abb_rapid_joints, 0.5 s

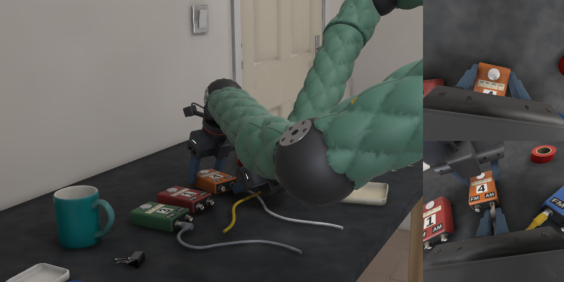R joints 86 23 -126 101 -155 86 131, 820 -114 16, 74 -39 -55, -46 -89 0, 11. L joints 57 7 -66 70 -139 73 29, 928 -151 25, 35 -18 -92, -46 -89 0, 64. Torso joints 768. Camera 355 979 416, 43 -87 -24, -90 -43 -4
T_ROB_R: MoveAbsJ [85.8,22.9,-126.3,101.1,-155.0,86.0,131.3], vmax, fine, tool0;
T_ROB_R: g_MoveTo 11.4;
T_ROB_L: MoveAbsJ [56.7,7.2,-66.5,70.2,-138.8,73.2,28.6], vmax, fine, tool0;
T_ROB_L: g_MoveTo 64.3;
Set_torso [768.2];

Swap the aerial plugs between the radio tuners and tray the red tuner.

T_ROB_R: MoveAbsJ [85.9,23.3,-126.3,99.8,-155.8,84.4,130.4], vmax, fine, tool0;
T_ROB_R: g_MoveTo 0.2;
T_ROB_L: MoveAbsJ [56.5,7.5,-66.5,70.8,-138.7,73.4,28.8], vmax, fine, tool0;
T_ROB_L: g_MoveTo 54.3;
